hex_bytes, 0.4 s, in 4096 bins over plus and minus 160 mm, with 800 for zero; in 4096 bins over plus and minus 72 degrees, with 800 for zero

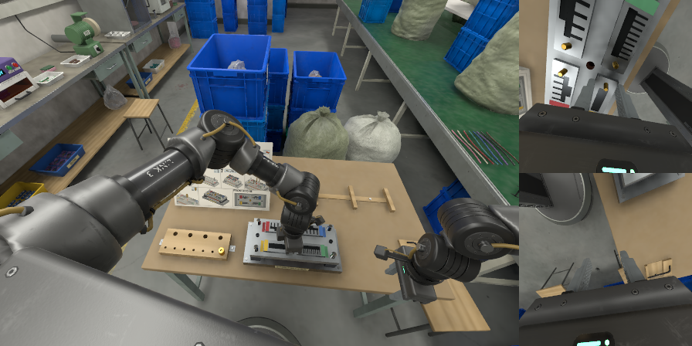R 357 615 141, 0 100 0, 20 0 98, 52. L 97 693 276, 0 100 0, 5 0 -100, 38. Base. Camera 800, 0 75 66, 100 0 0

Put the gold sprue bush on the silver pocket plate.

80080080080080080087B67C7ED577800800800A84800800800
